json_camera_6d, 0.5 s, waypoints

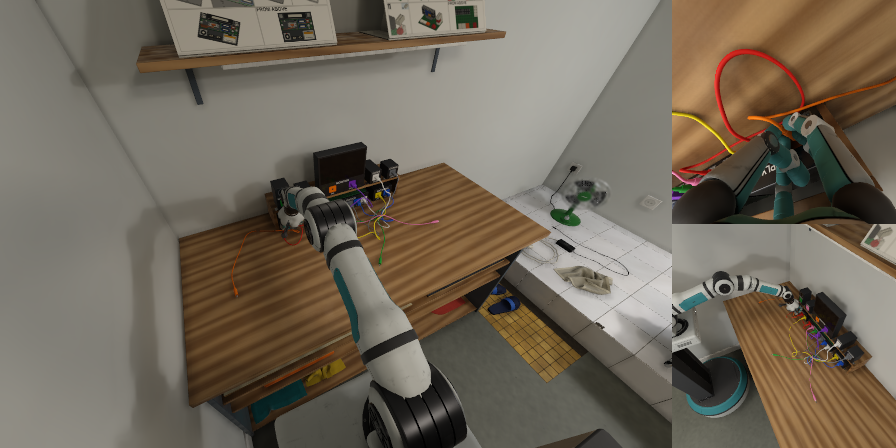R -201 9 1160, -18 42 89, -41 -85 33, 27, tips 0 28 100, 10 -2 147, 10 15 147, -11 15 145, -9 -3 148. Base. Camera 835, 0 -73 -68
{"arm": {"position": [-0.201, 0.009, 1.160], "rotation": [-0.897, 0.301, -0.324, -0.405, -0.854, 0.327], "gripper": 0.027, "thumb": [0.000, 0.028, 0.100], "index": [0.010, -0.002, 0.147], "middle": [0.010, 0.015, 0.147], "ring": [-0.011, 0.015, 0.145], "little": [-0.009, -0.003, 0.148]}, "base": [0.000, 0.000, 0.000]}

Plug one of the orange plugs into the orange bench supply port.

{"arm": {"position": [-0.200, 0.009, 1.159], "rotation": [-0.898, 0.300, -0.322, -0.401, -0.858, 0.322], "gripper": 0.026, "thumb": [0.000, 0.028, 0.100], "index": [0.003, 0.007, 0.142], "middle": [0.005, 0.018, 0.147], "ring": [-0.009, 0.014, 0.145], "little": [-0.001, 0.003, 0.144]}, "base": [0.000, 0.000, 0.000]}
